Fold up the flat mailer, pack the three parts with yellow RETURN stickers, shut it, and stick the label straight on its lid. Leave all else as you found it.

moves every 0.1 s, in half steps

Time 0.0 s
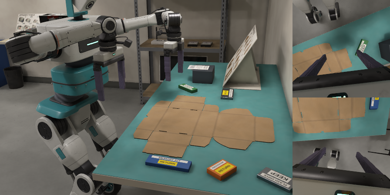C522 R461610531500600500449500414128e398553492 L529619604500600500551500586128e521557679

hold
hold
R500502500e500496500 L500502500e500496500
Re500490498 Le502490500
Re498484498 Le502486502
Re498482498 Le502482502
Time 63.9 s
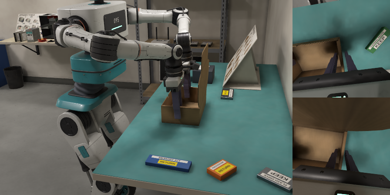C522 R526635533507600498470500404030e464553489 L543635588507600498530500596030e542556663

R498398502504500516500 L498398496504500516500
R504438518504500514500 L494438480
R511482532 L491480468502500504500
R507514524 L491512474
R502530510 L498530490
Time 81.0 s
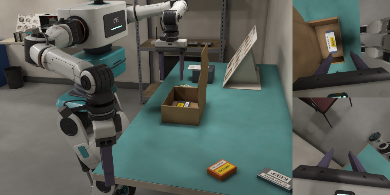C522 R468623418500600500477500597062e418550474 L523612575500600500404500530075e540540649

B500500504
B502500515
B504500530
R506500502 B506500546
L502500502 B508501558
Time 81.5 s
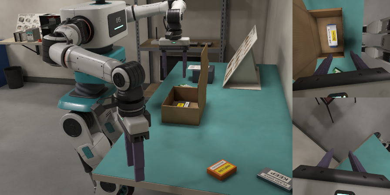C522 R486624421500600500469500595062e432550473 L527612583500600500402500521075e538540657

R504500502 L500500504500498500500 B509501565
R502500502 B510500568
L500500500 B510500568
B509501564
B507501555
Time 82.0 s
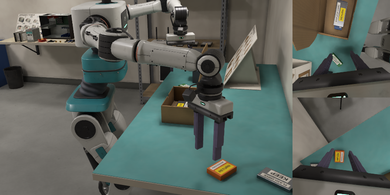C522 R538624440500600500446500584062e472550476 L536612607500600500400500495075e528540682

B505500543
R498500498 B504500528
R498502496 B502500512
R496500496 L500500498500502500500
hold
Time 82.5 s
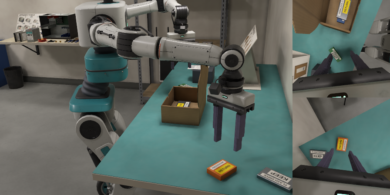C522 R554624450500600500439500579062e486550480 L538612616500600500401500487075e522540690

hold
hold
R500500500500500500518
hold
hold
hold
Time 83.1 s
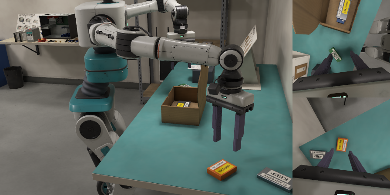C522 R554623450500600500439500579065e485550480 L538612616500600500401500487075e523540690

hold
hold
R500504500
R500534502
R500568502
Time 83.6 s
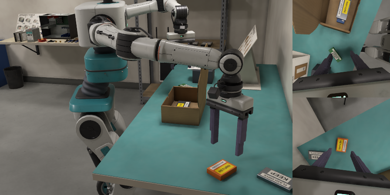C522 R554629450500600500439500579080e485551480 L538612616500600500401500487075e523540690

R500584502500502500500
R500582502
R500562500
R500540500
R500518500
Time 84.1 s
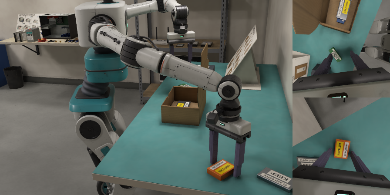C522 R554645450500600500439500580080e489557482 L538612616500600500401500487075e523540690

R500506500
R500500500
hold
R500500500500500500472
hold
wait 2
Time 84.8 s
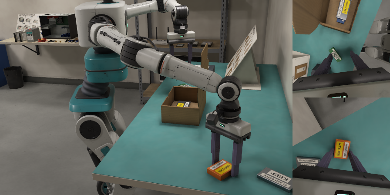C522 R554646450500600500439500579055e489557482 L538612616500600500401500487075e523540690

hold
hold
R500498500
R500486500500500500496
R500468500
R500438500
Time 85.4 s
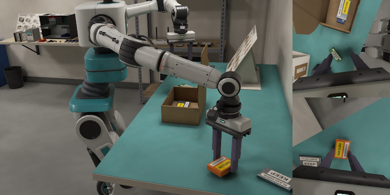C522 R554642451500600500439500579055e488556481 L538612616500600500401500487075e523540690

R500416500
R498438500
hold
R500500500
hold
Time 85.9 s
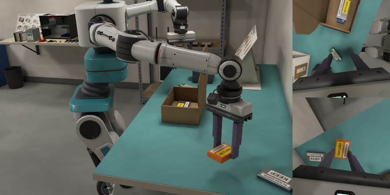C522 R553631451500600500439500579055e485552480 L538612616500600500401500487075e523540690

hold
hold
B497500502
B486500509
B470499520
B456499529
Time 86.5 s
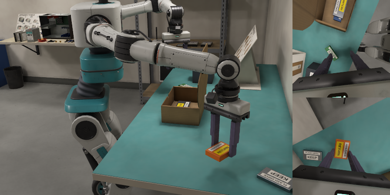C522 R552631455499600500436500577055e483552481 L529612620500600500401500483075e514540692

R498496500 B449499534
B449499534
B455498530
B467499522
B483500512
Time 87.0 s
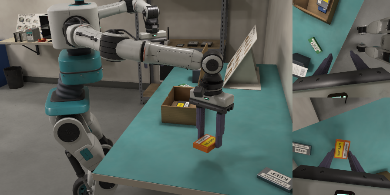C522 R544630466500600500428500570055e473552485 L504612627501600500404501473075e479540698

R502502500 B496500499
R502502500 B503500484
B504500469
R496500496 L498500496 B503500455
B503500444
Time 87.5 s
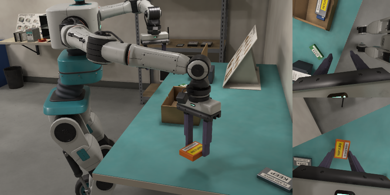C522 R529631452500600500436500577055e463552480 L507612617500600500401500483075e486540692

R498500498 B503500436
R498500498 B504499431
B504499429
B504500431
B503500437
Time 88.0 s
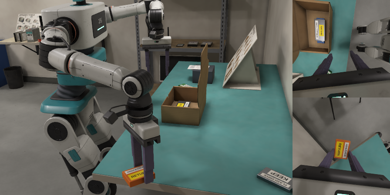C522 R487631425500600500458500591055e430552470 L508612590500600500400500509075e507540668

B503500445
R502500502 B503500456
B502500469
R504498502 B501500485
R504498502 L500498502
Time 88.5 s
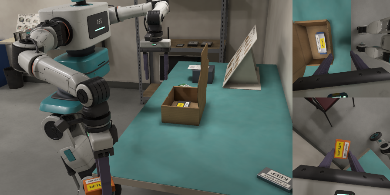C522 R465631417500600500469500595055e411552468 L506612578500600500402500521075e517540653

hold
L502500502
hold
hold
hold
R525494551500496500500 L531494537
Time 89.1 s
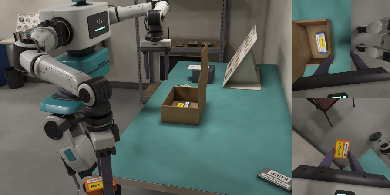C522 R466631417500600500469500595055e412552468 L507612579500600500402500521075e517540653

R550488603500490500500 L562488577500502500500
R559482625500488500500 L578486590500504502500
R557484623502488500500 L580486582500504502500
R557490621502488500500 L588486568502504500500
R559488621502488500500 L597486556502504500500
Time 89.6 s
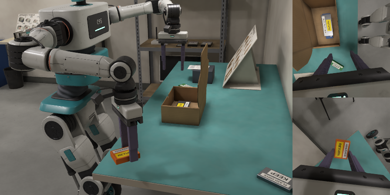C522 R482627451500600499458501591055e409551468 L530608601499600500403499524075e516541674

R559486623502488500500e540490505 L607484542502504502500
R559488621502488500500e550486507 L611486530502504500500
R559488621502484500500 L610486518500504500500
R555490619502480500500 L610486510500504500500
R548490607502476500500 L600486498502504498500
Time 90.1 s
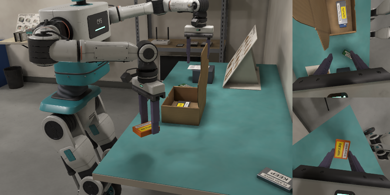C522 R498624484500600500445500583055e423549470 L559604607497600500404497528075e517541669

R542494593500474500500 L588490490502504498500
R542494591500472500500 L574492486
R548494605502464500500e573490530 L540496491
R553492619502458500500 L512498496
R555492623500456500500 L502500498
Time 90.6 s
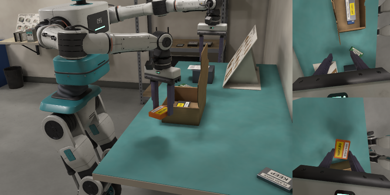C522 R511622513499600500421500561055e442547478 L572602606497600501404497529075e517541654

R555492621500458500500
R557492621502464498500
R557492623502470498500
R557492621500476498500
R557492621500484498500e572492596
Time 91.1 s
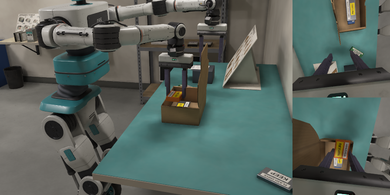C522 R526620547499600500406499535055e466547498 L572602606498600501404497529075e517541654

R557492621500488498500
R550492605500490498500
R529494559
R508498516
hold
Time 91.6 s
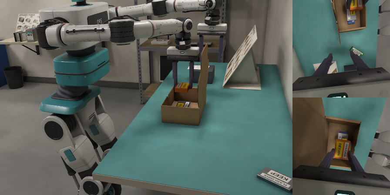C522 R534619564500600500405500530055e476547517 L572602606498600501404497529075e517541654

R500500498502500500500
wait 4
R500500498
hold
hold
R500532500
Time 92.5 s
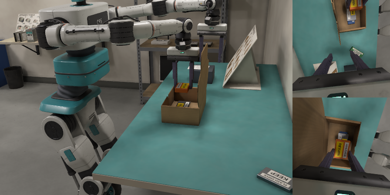C522 R535619564500600500405500530055e476547517 L572602606498600501404497529075e517541654

R500564500
R500578500
R500572500
R498554500
R500534500
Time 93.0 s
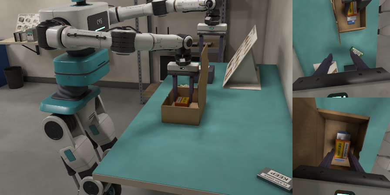C522 R534637564500600500405500530055e477556518 L572602606498600501404497529075e517541654

R500516500
hold
hold
R500502500500500500518 L500500500500502500476
hold
L500500500500500500500
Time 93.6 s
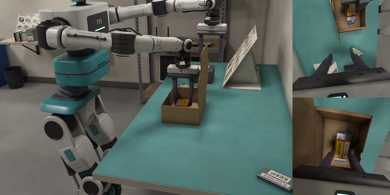C522 R534638564500600500405500530056e477557518 L571602606498600501405497530075e517541654

hold
hold
hold
R500482500 L494500478
R500450500 L479500436
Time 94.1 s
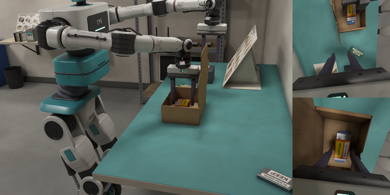C522 R534637564500600500405500530073e477556518 L571602604498600501404497529051e517541653

R494422488 L476500429
R481408468 L487500462
R469418445500500502500
R456440419 L500500502
R452460399
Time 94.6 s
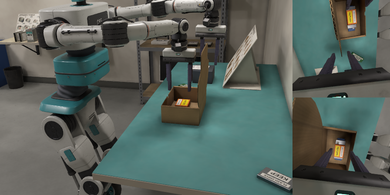C522 R528617553500600500404500529073e470546505 L568602595498600501404497529051e516541646

R456470389 L500500498
R463478387500500504500
R471480385
R491480384
R518476388500500502500e480490482
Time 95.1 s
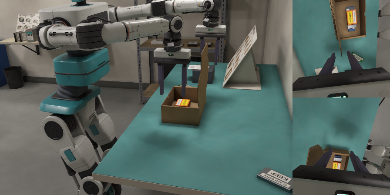C522 R520610521499600501404499530073e454543486 L568602595498600501404498530051e516541646

R546474407e510486510
R571474434
R585476466498500502500
R582482514
R571488550
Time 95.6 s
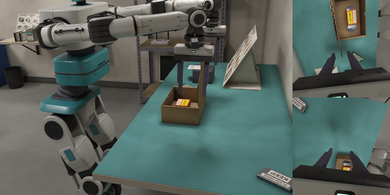C522 R538603508497600502405496530073e465541498 L568602595498600501404498530051e516541646

R541494541
R514498516
hold
hold
hold
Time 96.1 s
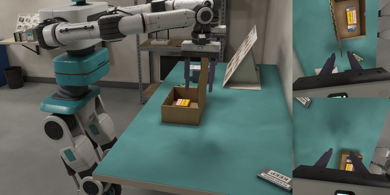C522 R543603513497600501405497530073e470541505 L568602595498600501405497530051e516541646

hold
R502500500
R502500502 L502500500
hold
hold
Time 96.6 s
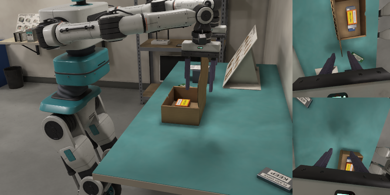C522 R543602513497600501405497530073e470541506 L568602595498600501404497530051e516541646

R500500500
R500500500500500500460 L500500500500500500460
R500500500500500500460 L500500500500500500460
R500500500500500500460 L500500500500500500460
hold
R500500500500500500460
R500500500500500500465 L500500500500500500468
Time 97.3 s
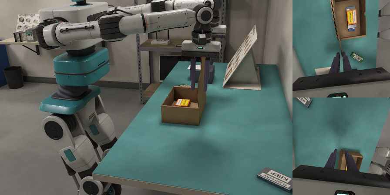C522 R543602513497600501405497530033e470541506 L568602595498600501404497530011e516541646

hold
hold
hold
hold
hold
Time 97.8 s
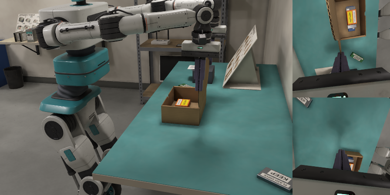C522 R543602513497600501404497529002e470541506 L568602595497600501405497530002e516541646

R492500504500518500500 L490500502500484500500
R478498508498544500500 L476500505500456500500
R468498519498568500500 L462500501502430500500
R463498531498588500500 L452500495502412500500
R463500543498600500500 L446500487502402498500e501486532
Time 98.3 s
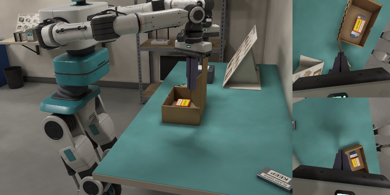C522 R537602517498600500429498570002e465540499 L561602595498600501402498482002e517540654

R467500551498602496500 L443502477500398496500e499482524
R473504557500600492500 L447504469496398494500
R479506560500598488500e484486486 L449508463494402490500
R483510556500588482500e486484488 L455512465490410486500
R485514550501574476500 L461516469486424480500
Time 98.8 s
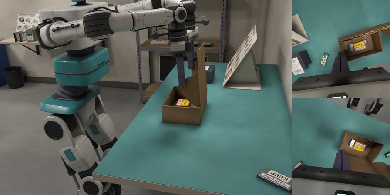C522 R529604532510599496520502598002e460537494 L546604587510599497461501408002e516536660

R485522538499554470500 L468520479483446474500
R481528524495530464500 L472526491483470468500
R476532515491512460500 L472532501485488462500
R474536511489504460500 L472536507487496460500
R474542507487500460500 L476540509487500460500
